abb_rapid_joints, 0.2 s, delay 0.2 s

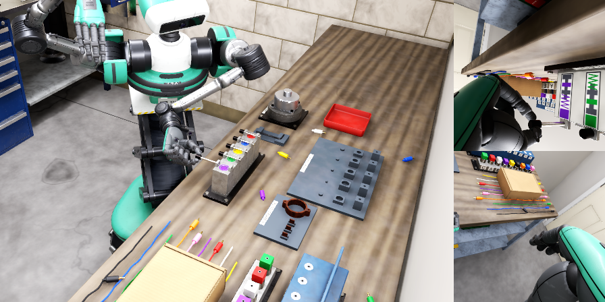R joints 153 59 -80 99 -81 109 -138, 429 -253 1239, 0 0 -100, 100 0 0, 96, tips 15 -12 123, 21 106 124, 4 106 125, -13 107 122, -28 104 102. L joints 123 6 -117 102 26 -88 -22, 615 -14 976, 83 47 31, -53 47 71, 1, tips 15 -35 124, 16 -58 125, 6 -45 63, -10 -43 56, -22 -42 50. Torso joints 154. Base. Camera 1647 -268 1744, -78 26 -57, 27 96 7
T_ROB_R: MoveAbsJ [152.6,58.6,-79.8,99.0,-80.5,108.7,-137.5], vmax, fine, tool0;
T_ROB_R: g_MoveTo 96.0;
T_ROB_R: Set_thumb [15.0,-12.1,123.1];
T_ROB_R: Set_index [21.1,105.7,124.2];
T_ROB_R: Set_middle [4.0,106.3,125.3];
T_ROB_R: Set_ring [-12.5,106.7,121.6];
T_ROB_R: Set_little [-28.1,104.4,102.2];
T_ROB_L: MoveAbsJ [123.1,6.1,-117.4,102.1,25.7,-88.0,-22.3], vmax, fine, tool0;
T_ROB_L: g_MoveTo 1.1;
T_ROB_L: Set_thumb [15.1,-35.4,124.0];
T_ROB_L: Set_index [15.8,-58.1,125.3];
T_ROB_L: Set_middle [6.5,-44.8,62.5];
T_ROB_L: Set_ring [-10.4,-43.3,55.5];
T_ROB_L: Set_little [-22.1,-41.7,50.5];
Set_torso [154.4];
Set_base [0.0,0.0,0.0];

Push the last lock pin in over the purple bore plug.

T_ROB_R: MoveAbsJ [152.9,58.3,-79.6,98.5,-80.5,109.0,-137.6], vmax, fine, tool0;
T_ROB_R: Set_thumb [14.9,-12.0,123.1];
T_ROB_L: MoveAbsJ [122.7,7.2,-116.4,102.5,25.0,-88.2,-23.4], vmax, fine, tool0;
T_ROB_L: g_MoveTo 0.4;
T_ROB_L: Set_thumb [16.0,-45.1,120.8];
T_ROB_L: Set_index [17.7,-48.0,121.7];
T_ROB_L: Set_middle [6.4,-44.9,62.5];
T_ROB_L: Set_ring [-10.1,-42.7,55.7];
T_ROB_L: Set_little [-21.5,-41.2,50.7];
Set_torso [152.3];
Set_base [0.1,-0.1,0.0];
